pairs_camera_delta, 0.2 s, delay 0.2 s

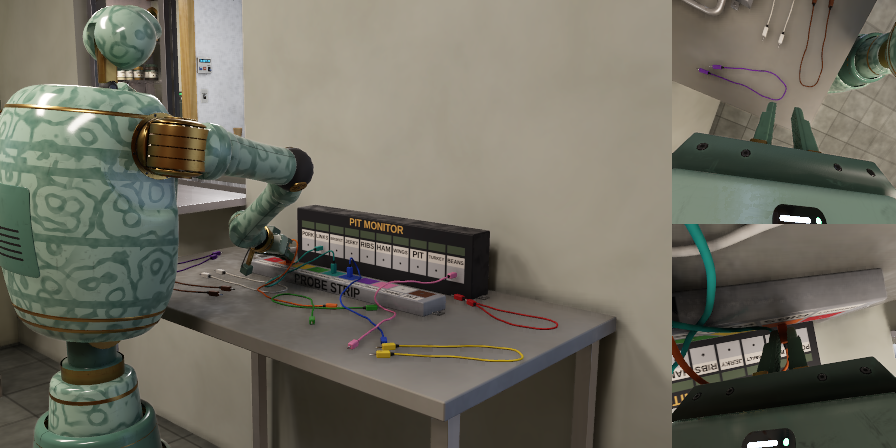R -132 85 2009, 43 35 83, -87 -7 48, 11. L -513 -129 2015, 25 97 2, -52 15 -84, 23. Base. Camera 1311, 0 -98 -18

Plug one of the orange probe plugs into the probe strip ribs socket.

R: position x=+0 y=+5 z=+0 rotation rx=-1.4 ry=-0.3 rz=+1.0 grip=-11 | L: position x=+1 y=+0 z=+2 rotation rx=-0.1 ry=+0.0 rz=+0.0 | base forward=+0 left=+0 turn_left=+0.0
